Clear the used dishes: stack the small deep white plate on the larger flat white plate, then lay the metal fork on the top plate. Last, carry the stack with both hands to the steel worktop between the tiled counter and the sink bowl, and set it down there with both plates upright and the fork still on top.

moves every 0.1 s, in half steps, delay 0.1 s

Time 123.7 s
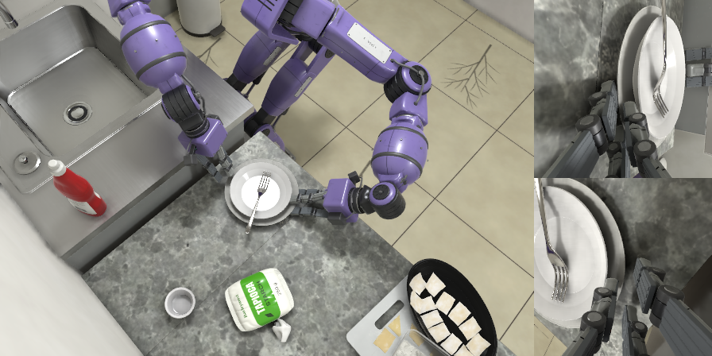C564 R477751378535592482418539543013e421659457 L525756358423559524444419517002e596716424

R513520494
R513516494
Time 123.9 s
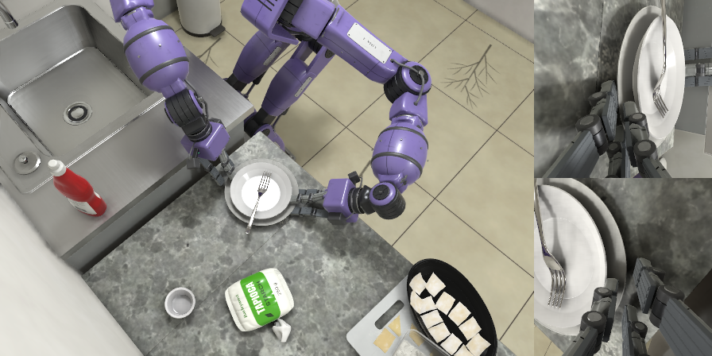C564 R479754377535592482418539543013e422661456 L525756358423559524444419517002e596716424

R509508495
hold
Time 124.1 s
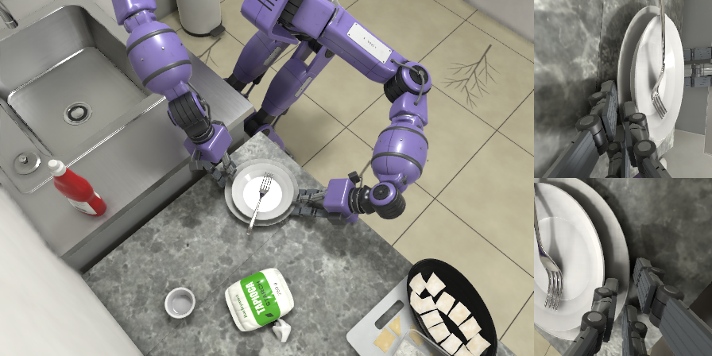C564 R479754377535592482419539543012e423662456 L525756358423559524444419517002e596716424

hold
R501504502501500502488
hold
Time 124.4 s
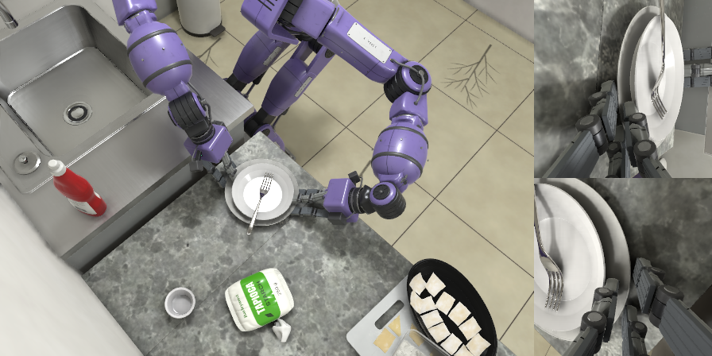C564 R480754377535592482419539543012e423662456 L525756358423559524444419517002e596716424

R503504500
hold
